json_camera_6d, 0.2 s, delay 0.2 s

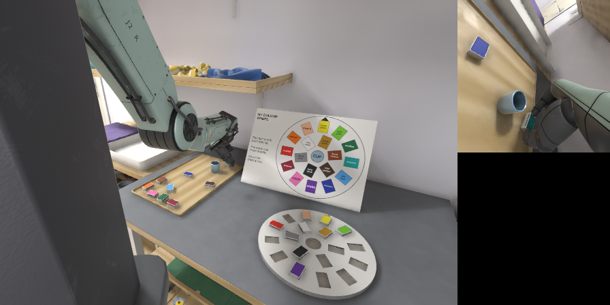R -3 37 1026, 38 73 57, -52 -34 78, 19, tips 19 29 148, 20 82 150, 8 53 85, -13 48 76. Base. Camera 484, 0 -91 -40
{"arm": {"position": [-0.003, 0.037, 1.026], "rotation": [-0.764, 0.595, -0.249, -0.520, -0.341, 0.783], "gripper": 0.019, "thumb": [0.019, 0.029, 0.148], "index": [0.020, 0.082, 0.150], "middle": [0.008, 0.053, 0.085], "ring": [-0.013, 0.048, 0.076]}, "base": [0.000, 0.000, 0.000]}

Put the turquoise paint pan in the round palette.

{"arm": {"position": [-0.001, 0.023, 0.982], "rotation": [-0.790, 0.582, -0.192, -0.460, -0.356, 0.813], "gripper": 0.004, "thumb": [0.020, 0.036, 0.147], "index": [0.021, 0.074, 0.149], "middle": [0.008, 0.053, 0.079], "ring": [-0.013, 0.049, 0.071]}, "base": [0.000, 0.000, 0.000]}
